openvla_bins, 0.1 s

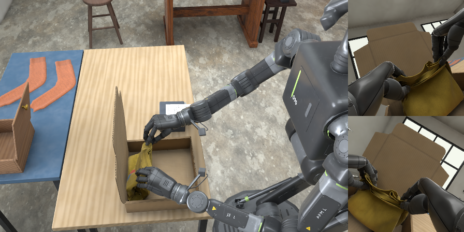R -91 96 1211, -60 72 35, -74 -34 -58, 0, tips 14 37 126, 22 52 126, 1 50 127, -12 47 121, -27 49 109. L -108 205 1145, -68 4 73, 57 65 50, 1, tips 12 -41 123, 21 -55 126, 5 -59 128, -12 -48 122, -28 -49 109. Base. Camera 1088, 0 -69 -73

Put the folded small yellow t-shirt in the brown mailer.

132 130 131 128 128 128 0 128 128 128 128 128 128 128 128 128 128 128 128 128 128 128 132 130 130 129 129 127 0 128 128 128 128 128 128 128 128 128 128 128 128 128 128 128 128 128 128
